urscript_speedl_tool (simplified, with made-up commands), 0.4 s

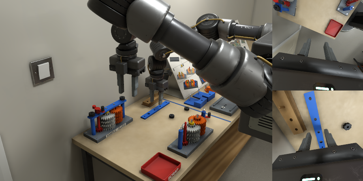R 93 632 1222, 0 100 0, 77 0 -64, 42. L -34 389 827, 0 100 0, 87 0 -50, 41. Base. Camera 1487, -1 42 91, 100 2 0

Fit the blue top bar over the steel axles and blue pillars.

right: speedl(in_tool([-0.002, 0.001, 0.046, 0.00, 0.00, 0.00]), a=5)
right: rq_move(159)
left: speedl(in_tool([0.000, 0.000, 0.000, 0.00, 0.00, 0.00]), a=5)
left: rq_move(158)
set_base([0.000, 0.000, 0.000])
